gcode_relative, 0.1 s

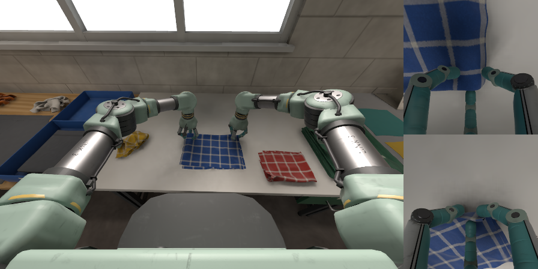R 600 -189 844, -1 0 -100, -88 -48 0, 21, tips 0 -20 144, 16 9 143, -15 9 143. L 608 70 845, 3 3 -100, -38 92 1, 39, tips 0 28 147, 24 -14 146, -24 -14 147. Base. Head 0 49. Camera 106 -1 1428, 66 0 -75, 0 -100 0

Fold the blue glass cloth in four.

T1 G91 G1 X0.0 Y0.0 Z0.0 A0.0 B0.0 C0.0 S17.0
T1 M100 (thumb) 0.0 -1.7 0.3
T1 M100 (index) 2.4 1.4 0.9
T1 M100 (middle) -2.0 1.3 0.9
T2 G91 G1 X1.1 Y0.1 Z-0.1 A0.0 B0.0 C0.0 S38.5
